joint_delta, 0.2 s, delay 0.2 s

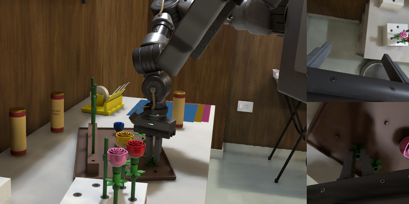R joints 89 52 -122 120 -61 -17 -78, 389 -352 26, 0 0 -100, 79 -62 0, 13. L joints -30 128 49 122 -56 15 134, 509 312 409, 45 -22 -87, -45 -89 0, 110. Torso joints 783. Base. Camera 617 683 451, -20 -95 -24, -98 19 6

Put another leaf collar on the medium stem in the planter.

R566454534539438561635497 L500499499499500500498500 B500500500
